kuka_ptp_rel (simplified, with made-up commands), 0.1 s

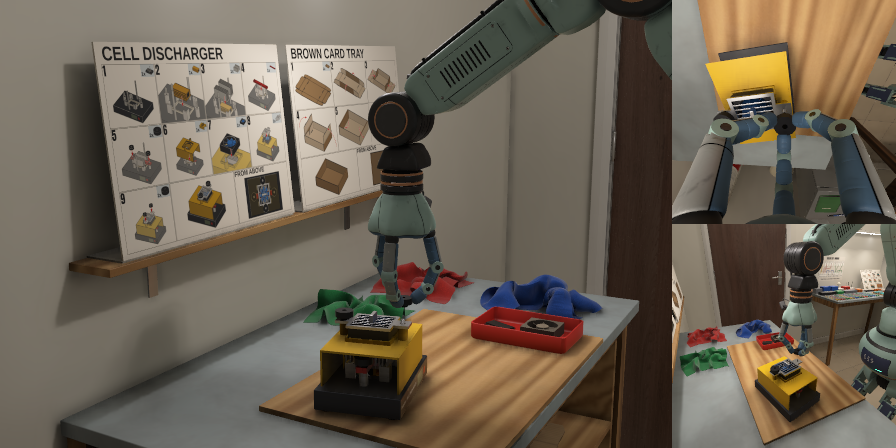R joints -4 22 95 -1 54 -152, 495 33 164, -1 0 -100, -91 40 1, 20, tips 0 -18 146, 17 10 146, -15 9 146. Torso joints 262. Base. Camera -24 1043 495, 52 -83 -20, -85 -53 -1

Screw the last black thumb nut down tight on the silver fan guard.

PTP_REL {A1 -0.06, A2 0.21, A3 0.04, A4 -0.01, A5 -0.25, A6 0.07}
GRIP(5.1)
